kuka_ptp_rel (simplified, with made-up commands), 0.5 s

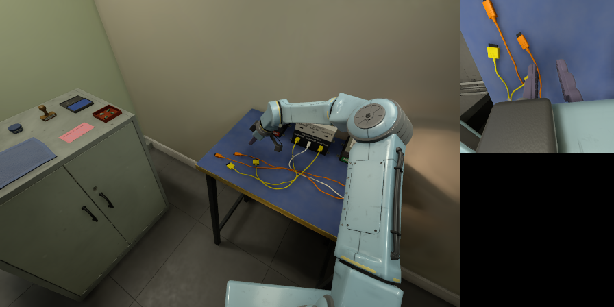R joints 19 59 49 84 -41 43 -48, 684 160 80, 18 42 -89, 91 -42 -1, 28. Torso joints 540. Base. Camera 21 192 680, 70 6 -71, 9 -100 0

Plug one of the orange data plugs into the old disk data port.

PTP_REL {A1 -3.06, A2 6.71, A3 4.49, A4 -5.90, A5 -3.69, A6 11.50, A7 -22.59}
GRIP(28.9)
